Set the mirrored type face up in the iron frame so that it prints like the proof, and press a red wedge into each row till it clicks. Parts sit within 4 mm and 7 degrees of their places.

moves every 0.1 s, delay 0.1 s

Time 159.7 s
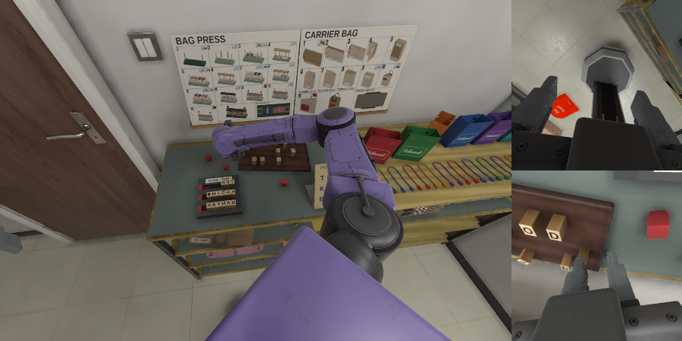C551 R483655401514582556403523492027e551581350 L400574265500600500569500572094e400524181 E454551

R517508537522530520500
R514507530518523517500
R509505519512514511500
hold
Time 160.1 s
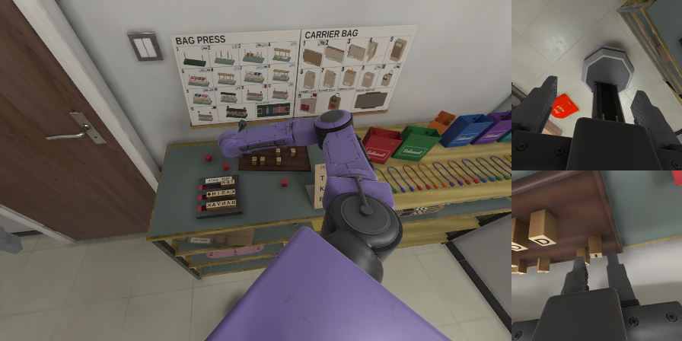C551 R488657412517572567403503522027e551583350 L400574265500600500569500572094e400524181 E454551

R502501504503503503500
R501500501
hold
hold
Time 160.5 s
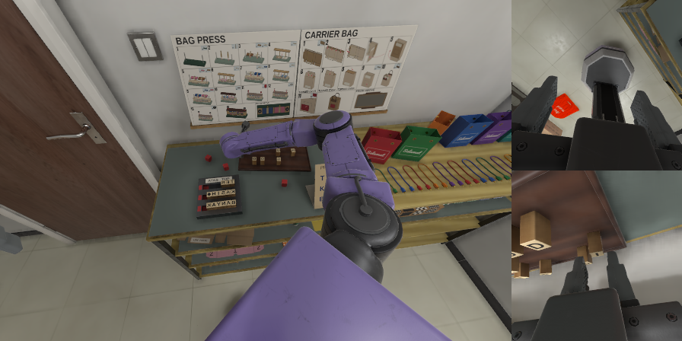C551 R489657413517571569403500525027e551583350 L400574265500600500569500572094e400524181 E454551

R501504503500498500500
R502508507500496500500e502506499
R503512510
R503513511
R502511510
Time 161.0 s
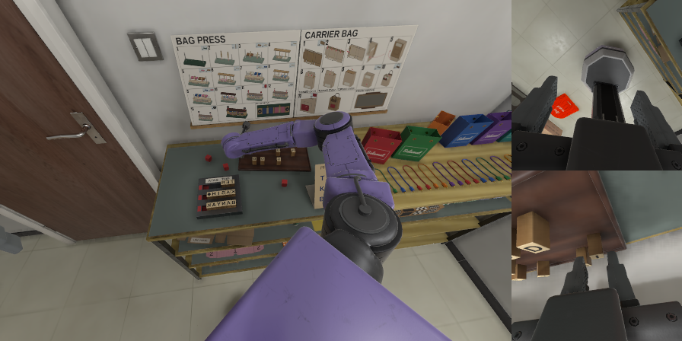C551 R489660415515571569402500522027e551584350 L400574265500600500569500572094e400524181 E454551

R502510509
hold
hold
hold
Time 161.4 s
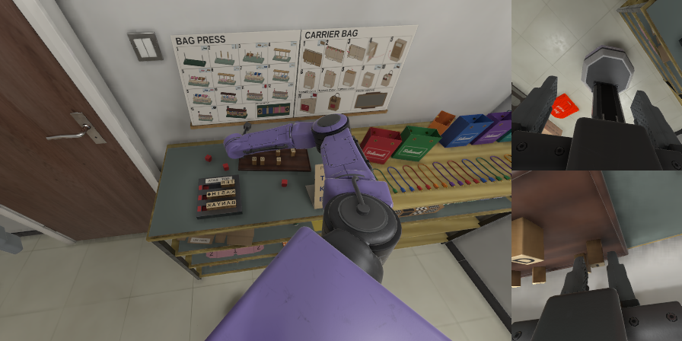C551 R490663417515571569402500521027e550585350 L400574265500600500569500572094e400524181 E454551

hold
R500500500500500500473
hold
hold
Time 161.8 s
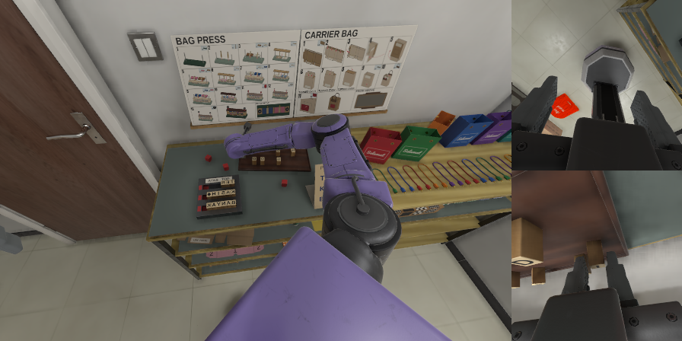C551 R490663417515571569402500521017e550585350 L400574265500600500569500572094e400524181 E454551

hold
R500499499
R499493493
R496486485500499500500
R489480472499497500500
R480478461499495500500
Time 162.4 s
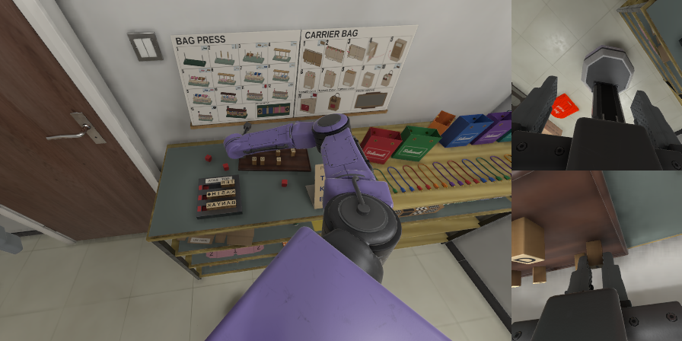C551 R489661415515571569402500521017e552584349 L400574265500600500569500572094e400524181 E454551

R470479450499492500500e503496500
R462480442499490500500
R457481437499488500500
R455482434500487500500
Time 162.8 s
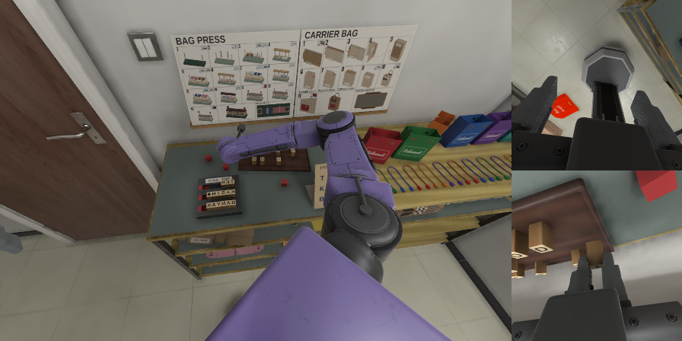C551 R480654401509571570401500513017e551583350 L400574265500600500569500572094e400524181 E454551

R455483434500487500500e480501503
R455486433500487500500e476503503
R460492437500488500500e474506502
R465499441501488500500
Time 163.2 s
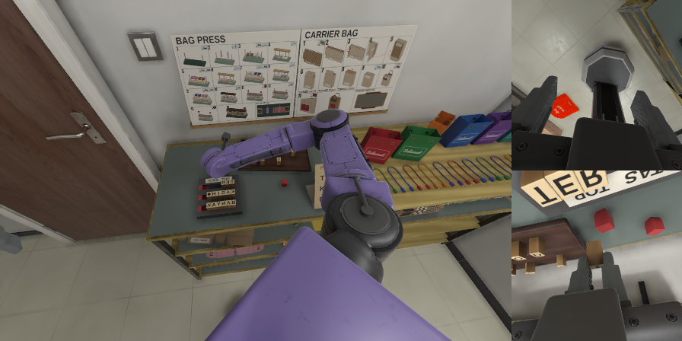C551 R467649381499571570400500500017e545583351 L400574265500600500569500572094e400524181 E454551

R473505450501490500500
R481509459501492500500
R488508473500494500500
hold
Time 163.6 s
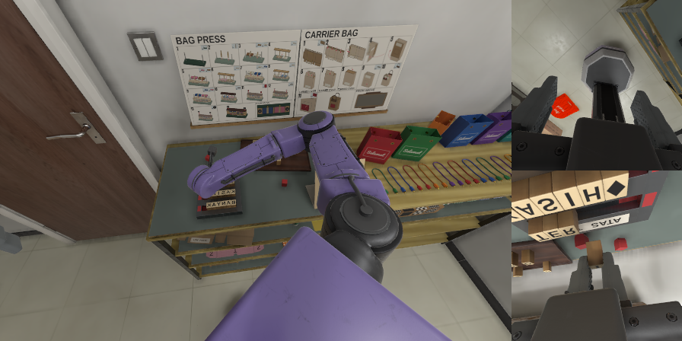C551 R459650366492571570401500490017e538584351 L400574265500600500569500572094e400524181 E454551

hold
hold
hold
hold
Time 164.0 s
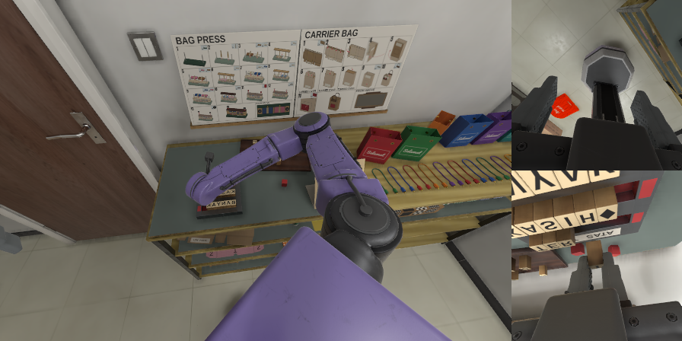C551 R458651364491571570401500487017e538585351 L400574265500600500569500572094e400524181 E454551

R501505499
R501510498
R501514498
R500516499
R500515500e497509498
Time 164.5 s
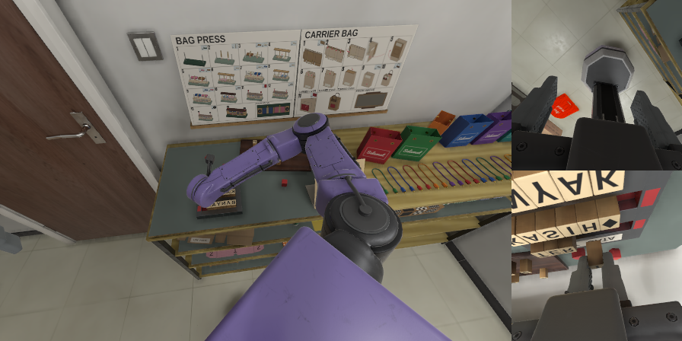C551 R458655363491571570401500487017e537586350 L400574265500600500569500572094e400524181 E454551

R500514500
R500512500
R501511500
R501509500
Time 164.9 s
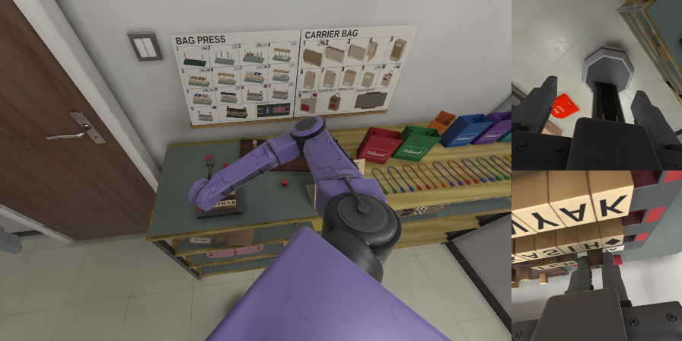C551 R458659363491571570401500487017e536588350 L400574265500600500569500572094e400524181 E454551

R500507500
hold
hold
hold
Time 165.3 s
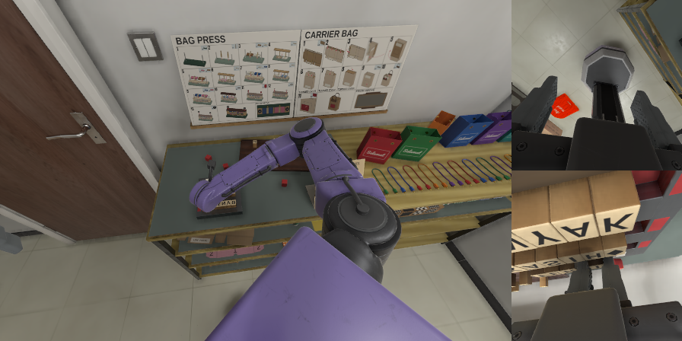C551 R458660363491571570401500487017e536588350 L400574265500600500569500572094e400524181 E454551

R500501499500500500510
R500501500500500500508
R500499500
R500490500
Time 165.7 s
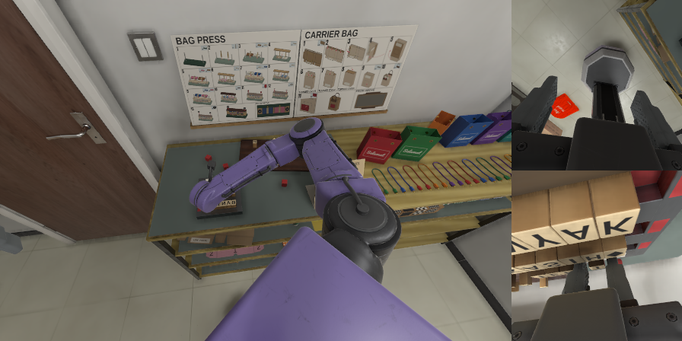C551 R458661363491571570401500487025e536589350 L400574265500600500569500572094e400524181 E454551

R502481501500501500500
R512474506497505504500
R524472514494510508500e536487501
R541477523490516513500
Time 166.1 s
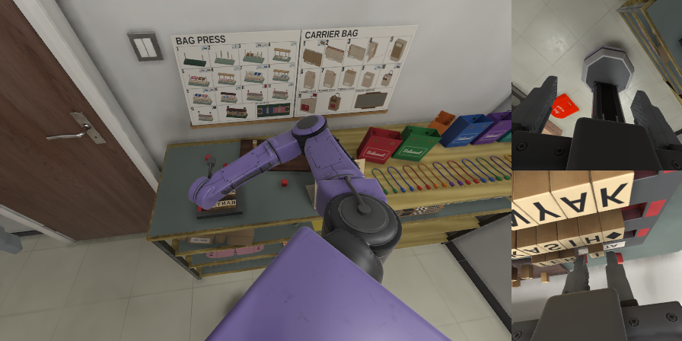C551 R460655365491572569400497491025e540585351 L400574265500600500569500572094e400524181 E454551

R553483530487521517500
R562491534486525519500
R565496536485527519500
R567501536484529519500
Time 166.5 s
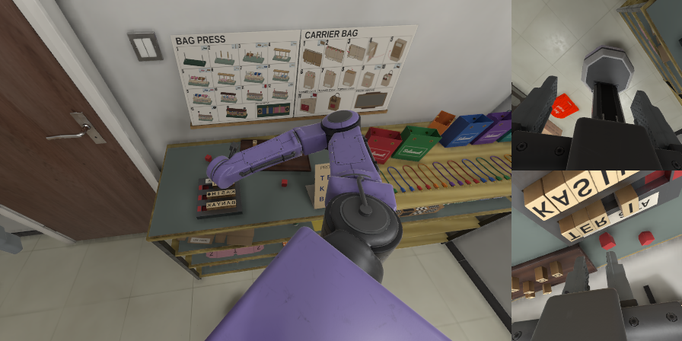C551 R477651374492579560403479515025e560581348 L400574265500600500569500572094e399524181 E454551

R567503536484530518500
R567504536484530517500
R567504536485531516500
R568504536485531514500
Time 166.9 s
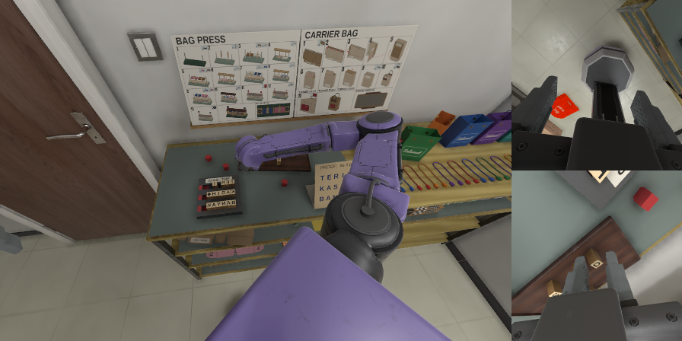C551 R497652385494587548418468547025e578577340 L400574265500600500569500572094e400524181 E454551

R568504536485532513500
R568504536485532512500
R567505535485533511500
R567505535486534510500
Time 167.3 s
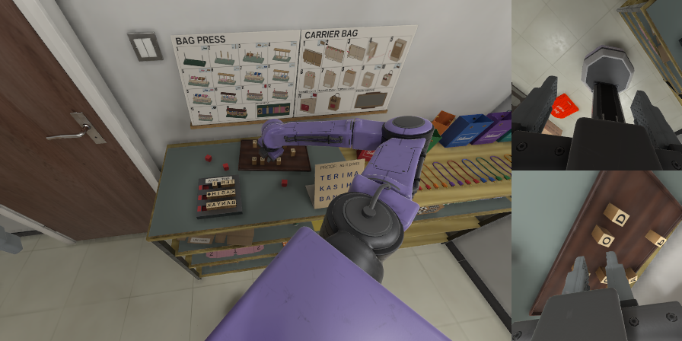C551 R517653395496593536443468576025e587575333 L400574265500600500569500572094e400524181 E454551

R566506535486533509500
R562507533487531508500
R555509530489528506500
R545510525491523504500
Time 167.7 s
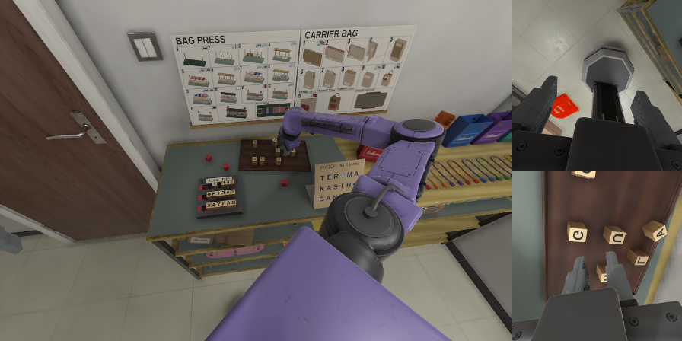C551 R536655405497597523474477594025e588575331 L400574265500600500569500572094e400524181 E454551

R535510520493519503500
R522507513
hold
R505501503499503500500
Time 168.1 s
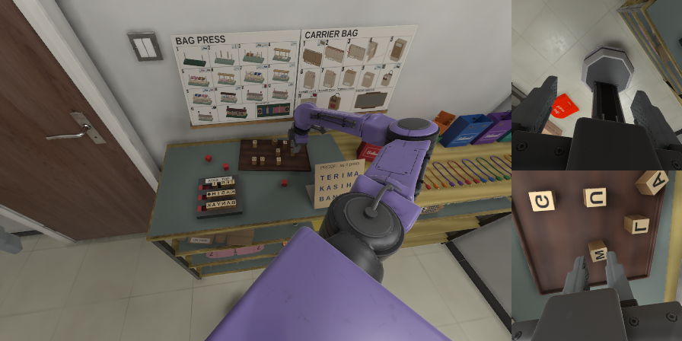C551 R545658410498598518490482598025e587576333 L400574265500600500569500572094e400524181 E454551

hold
hold
R500500500
R500500500500500500509
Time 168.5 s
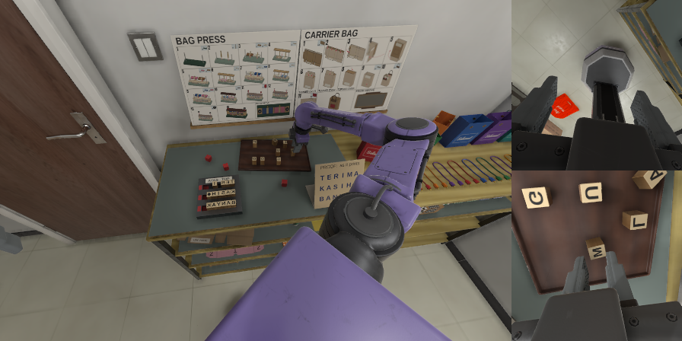C551 R545658411498599517491483598025e586576333 L400574265500600500569500572094e400524181 E454551

R499501500
R499502500
R499505501
R500508501
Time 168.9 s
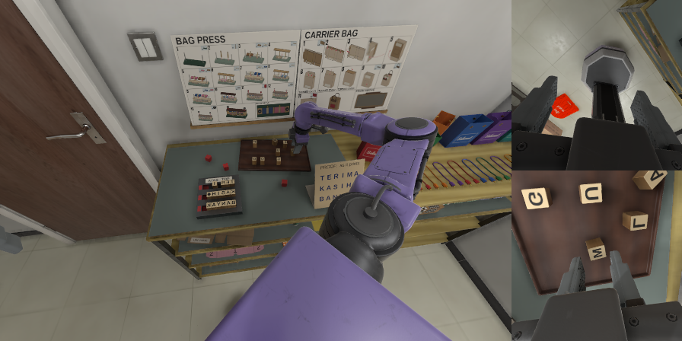C551 R545658411498599517491483598034e586576333 L400574265500600500569500572094e400524181 E454551

R500513502
R500516502
R500516502
R500514502
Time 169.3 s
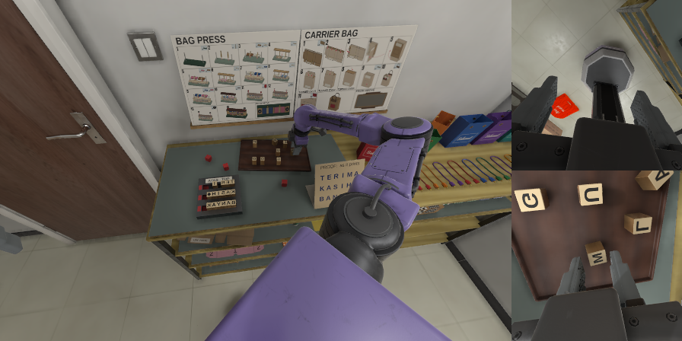C551 R545663411498599517491483598034e585576335 L400574265500600500569500572094e400524181 E454551

R500509502
hold
hold
hold
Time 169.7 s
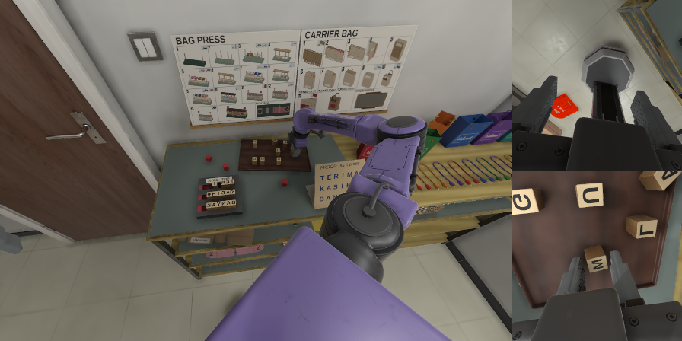C551 R545665412498599517491483598034e583577335 L400574265500600500569500572094e400524181 E454551

hold
R500500500500500500466
hold
hold
hold
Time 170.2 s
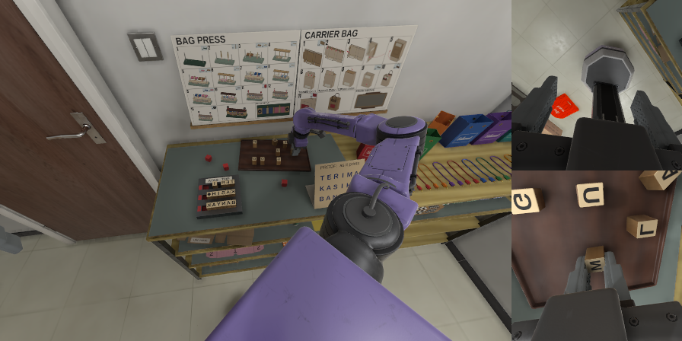C551 R545665412498599517491483598021e583577336 L400574265500600500569500572094e400524181 E454551

R499496499500499500500
R498487498501498499500
R491479493501491498500
R480473484500479496500
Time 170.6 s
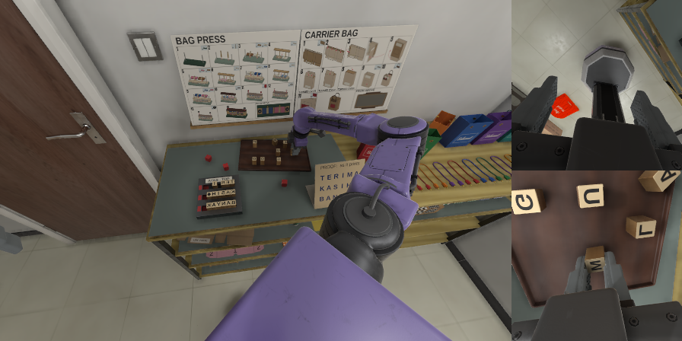C551 R545662411499598518489482598021e585576334 L400574265500600500569500572094e400524181 E454551

R467472475499466494500
R454473470499454492500
R447477467498446491500
R441482467498442491500
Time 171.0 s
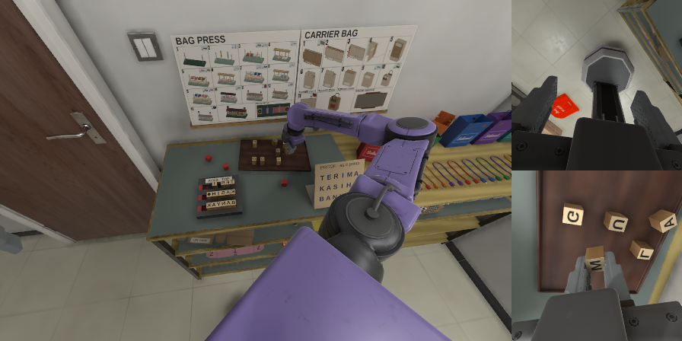C551 R533654404499599516451485586021e586576334 L400574265500600500569500572094e400524181 E454551

R438487467497440491500
R436491467497439492500
R436494467497439492500e473503519
R436496467497439493500e469504519
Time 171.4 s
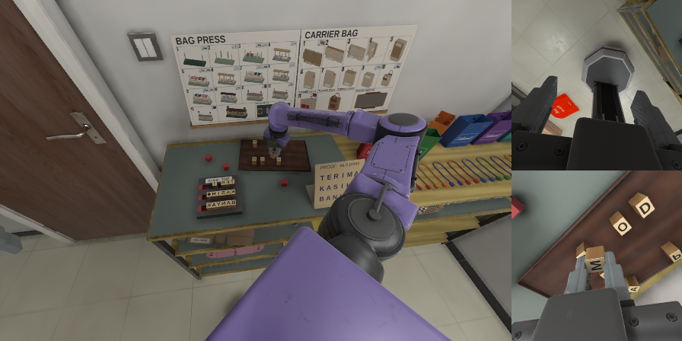C551 R515651394499599513409494540021e580575338 L400574265500600500569500572094e400524181 E454551

R436497467497439493500e466506520 Le500502500
R436497467497439494500e463505520
R436498467496439494500e459505520
R436498467496439495500e458505518
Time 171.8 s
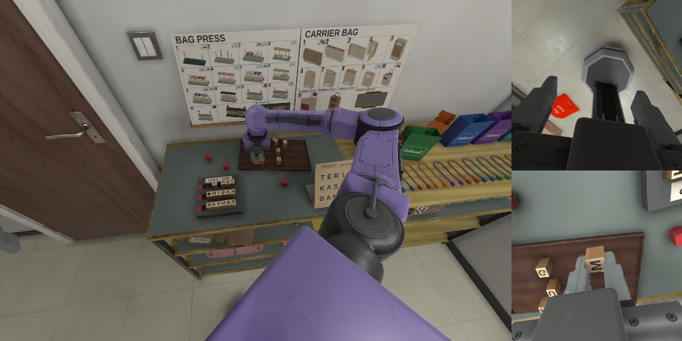C551 R495650384499600509402501478021e570576344 L400573265500600500569500572094e400524181 E454551

R436498468496439496500e454506517
R436498468497439496500e452506515
R436499467497439497500e449506513
R437500467497439498500e448509510
